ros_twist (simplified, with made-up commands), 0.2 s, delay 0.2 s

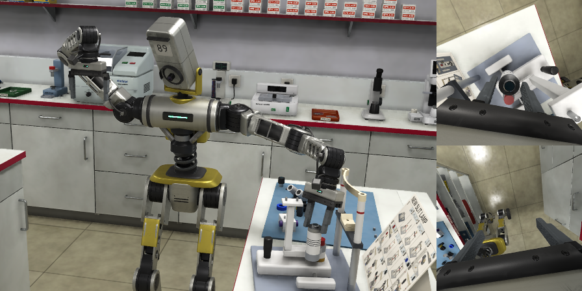R 301 -269 483, 0 0 -100, 0 -100 0, 110. L 538 532 194, 21 -15 -97, -58 -81 0, 50. Base. Camera 2003 476 846, -95 -16 -28, -18 98 4

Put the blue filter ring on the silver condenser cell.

right_twist: {linear: {x: 0.000, y: 0.000, z: 0.000}, angular: {x: 0.00, y: 0.00, z: 0.00}}
right_gripper: {position: 0.110}
left_twist: {linear: {x: -0.006, y: 0.000, z: 0.149}, angular: {x: 0.00, y: 0.00, z: -0.11}}
left_gripper: {position: 0.050}
cmd_vel: {linear: {x: 0.000, y: 0.000}, angular: {z: 0.00}}
